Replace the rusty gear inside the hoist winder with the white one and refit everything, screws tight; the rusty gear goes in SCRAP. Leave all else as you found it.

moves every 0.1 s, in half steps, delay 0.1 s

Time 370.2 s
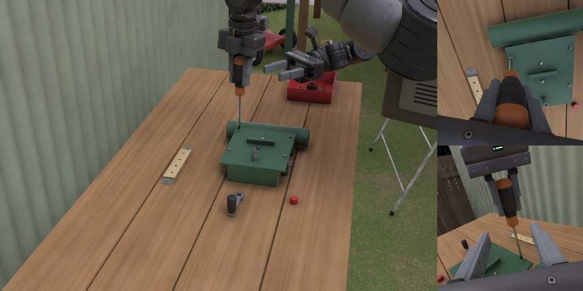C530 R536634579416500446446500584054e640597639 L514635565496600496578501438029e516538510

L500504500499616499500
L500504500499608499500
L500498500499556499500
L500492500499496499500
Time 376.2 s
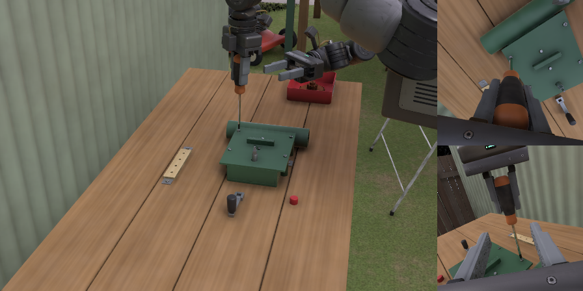C530 R535634579416500446446500584054e640597639 L514634565496600497558500419029e515538510

L501500499500386500500
L501500499500386500500e494518500
L501500499501388501500e496508499
L503498500501388501500e496500496
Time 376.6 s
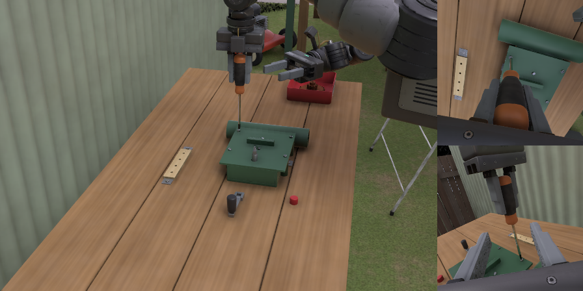C530 R535634579416500446446500584054e640597639 L514634565500600495599500489029e513544510

L501498501500386500500e494502494
L500500500500386500500e493506496
L500500500500384500500e489506492
L503500500500384500500e489500489
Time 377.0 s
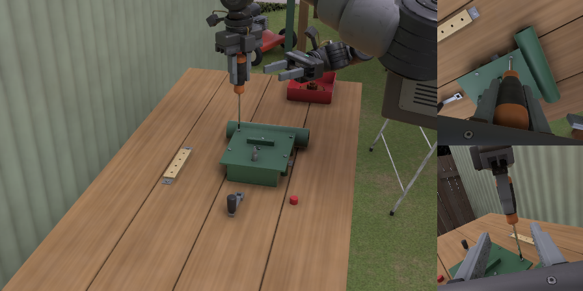C530 R535634579416500446446500584054e640597639 L514634565503600496575500566029e511545509

L501500501500386500500e487504487
L500498500501386501500e487500487
L501500501500388500500
L501498501500386500500e489504489
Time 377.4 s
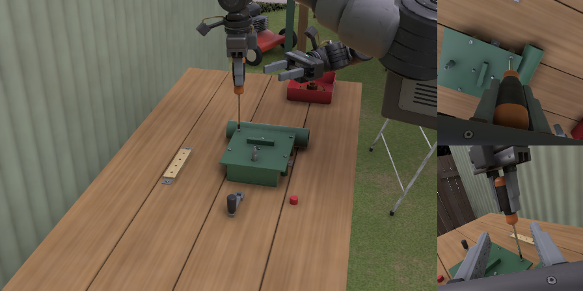C530 R535634579416500446446500584054e640597639 L514634565505600500501500600029e509545506

L500500500500386500500e490502490
L497498500501386501500e491500492
L500500500500386500500e493504493
L500500500501386499500e496502496
